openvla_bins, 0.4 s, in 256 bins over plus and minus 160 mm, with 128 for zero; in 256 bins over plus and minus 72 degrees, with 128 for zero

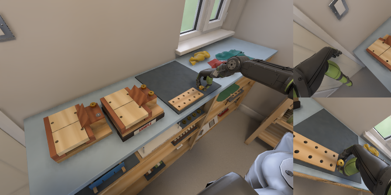R 307 -60 740, -1 70 71, -48 -63 61, 19, tips 15 29 124, 24 62 126, 7 63 126, -10 41 57, -21 41 52. L -501 24 267, 1 73 68, 45 61 -65, 96, tips 15 12 123, 21 -106 124, 4 -106 125, -13 -107 122, -28 -104 102. Base. Camera 518, 0 -73 -69

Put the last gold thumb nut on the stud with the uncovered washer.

71 126 92 128 121 121 10 128 128 128 128 128 128 128 128 128 128 129 127 128 129 127 128 128 128 128 128 128 255 128 128 128 128 128 128 128 128 128 128 128 128 128 128 128 128 128 128
